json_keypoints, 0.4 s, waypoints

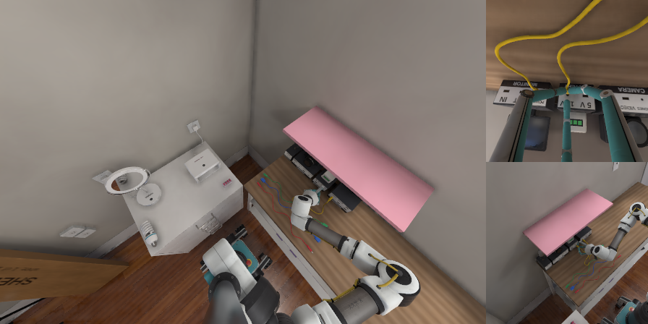R 668 -23 802, 76 -8 -65, 37 87 32, 14, tips 0 -7 199, 8 5 198, -21 12 200. Base. Camera 129 44 1758, 30 36 -88, 76 -65 0
{"arm": {"points": [577.0, -13.7, 879.3, 661.6, -38.3, 796.1, 674.1, -8.6, 806.9], "thumb": [0.0, -6.8, 199.3], "index": [7.6, 5.2, 197.7], "middle": [-21.0, 11.9, 199.6]}, "base": [0.0, 0.0, 0.000]}

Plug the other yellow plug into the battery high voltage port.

{"arm": {"points": [579.7, -13.5, 879.8, 666.5, -32.3, 798.6, 673.9, -14.8, 804.9], "thumb": [0.0, -2.2, 197.5], "index": [1.8, -0.9, 195.2], "middle": [-21.2, 11.8, 199.5]}, "base": [-0.4, -0.4, 0.001]}
